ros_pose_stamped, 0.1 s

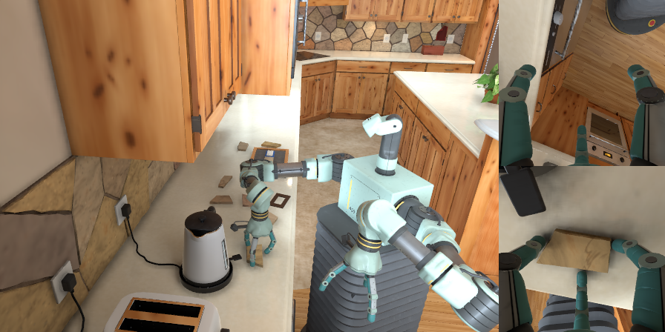R 463 -85 16, 0 0 -100, -66 -75 0, 87, tips 0 -68 146, 51 30 146, -24 14 146. L 363 321 147, 17 5 -98, -89 -42 -18, 142, tips 0 82 147, 71 -41 147, -71 -41 147. Base. Camera 901 911 891, -33 -83 -44, -93 37 1
right_pose: {position: {x: 0.4628, y: -0.0845, z: 0.0158}, orientation: {x: -0.936, y: 0.353, z: -0.001, w: 0.002}}
right_gripper: {position: 0.0871}
right_thumb: {thumb_x: 0.0000, thumb_y: -0.0680, thumb_z: 0.1465}
right_index: {index_x: 0.0506, index_y: 0.0296, index_z: 0.1465}
right_middle: {middle_x: -0.0243, middle_y: 0.0141, middle_z: 0.1465}
left_pose: {position: {x: 0.3628, y: 0.3210, z: 0.1472}, orientation: {x: -0.842, y: 0.532, z: -0.060, w: 0.068}}
left_gripper: {position: 0.1421}
left_thumb: {thumb_x: 0.0000, thumb_y: 0.0820, thumb_z: 0.1466}
left_index: {index_x: 0.0711, index_y: -0.0410, index_z: 0.1466}
left_middle: {middle_x: -0.0711, middle_y: -0.0410, middle_z: 0.1465}
base: {forward: 0.0000, left: 0.0000, turn_left: 0.000}

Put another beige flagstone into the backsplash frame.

right_pose: {position: {x: 0.4626, y: -0.0847, z: 0.0159}, orientation: {x: -0.936, y: 0.353, z: -0.001, w: 0.001}}
right_gripper: {position: 0.0845}
right_thumb: {thumb_x: 0.0000, thumb_y: -0.0678, thumb_z: 0.1465}
right_index: {index_x: 0.0508, index_y: 0.0296, index_z: 0.1469}
right_middle: {middle_x: -0.0203, middle_y: 0.0121, middle_z: 0.1465}
left_pose: {position: {x: 0.3629, y: 0.3211, z: 0.1472}, orientation: {x: -0.842, y: 0.532, z: -0.060, w: 0.069}}
left_index: {index_x: 0.0711, index_y: -0.0410, index_z: 0.1465}
